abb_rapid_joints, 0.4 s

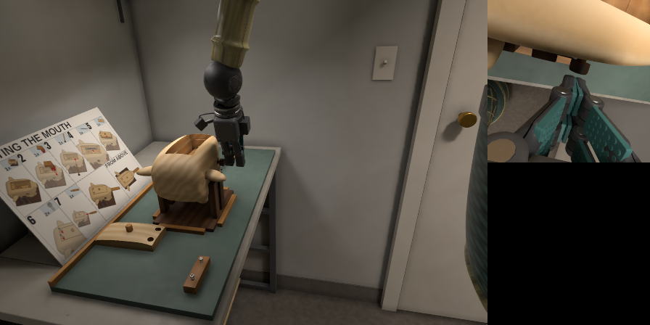R joints 131 15 1 118 -78 -25 55, 632 -353 982, 5 -25 -97, 15 -95 26, 0. Torso joints 814. Base. Camera 293 341 1329, 37 -83 -42, -92 -39 -4
MoveAbsJ [130.5,14.7,1.1,118.2,-77.5,-24.7,55.0], vmax, fine, tool0;
g_MoveTo 0.0;
Set_torso [814.3];
Set_base [0.0,0.0,0.0];

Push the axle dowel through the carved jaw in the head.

MoveAbsJ [129.8,15.3,2.3,116.2,-75.4,-26.2,52.6], vmax, fine, tool0;
